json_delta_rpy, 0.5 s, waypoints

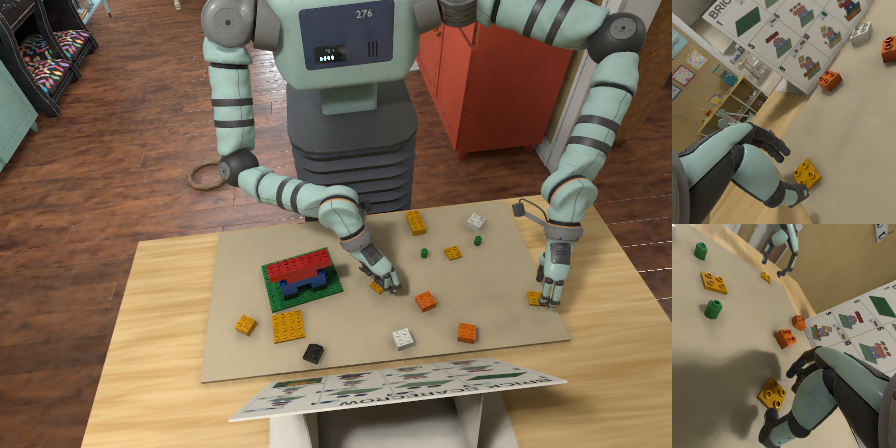R 442 10 803, 0 -1 -100, 78 62 0, 29, tips 13 10 93, 13 67 92, 5 37 62. L 519 325 829, 0 -1 -100, -97 24 0, 40, tips 13 -13 104, 18 -65 105, 4 -65 105. Base. Camera 965 -72 1594, -67 0 -75, 9 99 -8

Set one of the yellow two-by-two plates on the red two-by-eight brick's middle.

{"right": {"position": {"x": -0.3, "y": 0.2, "z": -21.1}, "rotation": {"roll": 0.0, "pitch": -0.1, "yaw": 0.0}, "grip": 0.32, "thumb": {"thumb_x": 0.1, "thumb_y": 2.5, "thumb_z": -2.5}, "index": {"index_x": -0.2, "index_y": -0.8, "index_z": -0.2}, "middle": {"middle_x": 0.5, "middle_y": 0.0, "middle_z": 0.7}}, "left": {"position": {"x": -0.3, "y": -0.1, "z": 0.1}, "thumb": {"thumb_x": 0.1, "thumb_y": 0.4, "thumb_z": 0.0}, "index": {"index_x": 0.0, "index_y": 0.3, "index_z": 0.0}, "middle": {"middle_x": 0.0, "middle_y": 0.2, "middle_z": -0.1}}, "base": {"forward": 0.1, "left": -0.1, "turn_left": 0.0}}
